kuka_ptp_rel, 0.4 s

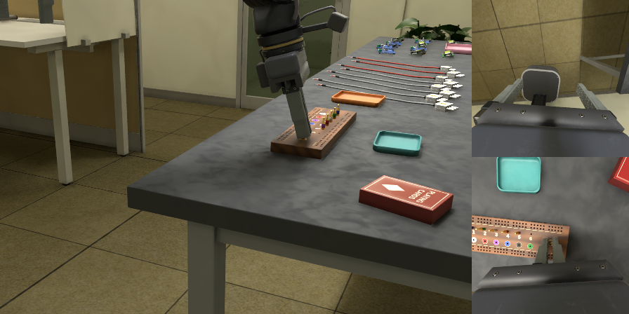R joints 19 61 -21 53 -14 46 48, 598 -540 833, 11 -27 -96, -92 -38 0, 8. L joints -45 49 -9 83 -10 61 45, 437 -89 986, 0 0 -100, 0 -100 0, 110. Torso joints 539. Camera -120 -908 1065, 78 53 -33, 57 -82 2

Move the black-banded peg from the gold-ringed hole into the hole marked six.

R: PTP_REL {A1 -0.08, A2 -0.22, A3 0.00, A4 -0.09, A5 0.01, A6 0.31, A7 -0.07}
R: GRIP(0.3)
